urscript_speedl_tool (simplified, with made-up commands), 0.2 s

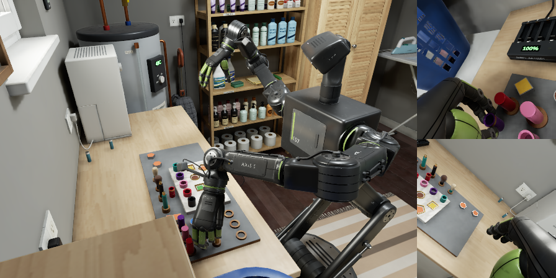R 23 380 1152, 0 100 1, -91 0 -42, 96, tips 15 -12 123, 21 106 124, 4 106 125, -13 107 122, -28 104 102. L -32 622 540, 0 100 -1, 30 1 96, 12, tips 15 -33 124, 24 -62 126, 6 -58 125, -10 -40 64, -21 -39 58. Camera 674, -2 49 87, 100 3 0

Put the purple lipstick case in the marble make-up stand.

right: speedl(in_tool([0.000, 0.000, 0.000, 0.00, 0.00, 0.00]), a=5)
right: rq_move(0)
right: set_thumb([0.000, 0.000, 0.000])
right: set_index([0.000, 0.000, 0.000])
right: set_middle([0.000, 0.000, 0.000])
right: set_ring([0.000, 0.000, 0.000])
right: set_little([0.000, 0.000, 0.000])
left: speedl(in_tool([0.024, 0.038, -0.134, 0.00, -0.01, 0.41]), a=5)
left: rq_move(255)
left: set_thumb([0.005, -0.009, -0.003])
left: set_index([-0.005, 0.008, -0.003])
left: set_middle([0.002, 0.013, -0.004])
left: set_ring([0.000, 0.000, -0.008])
left: set_little([0.000, 0.000, 0.000])
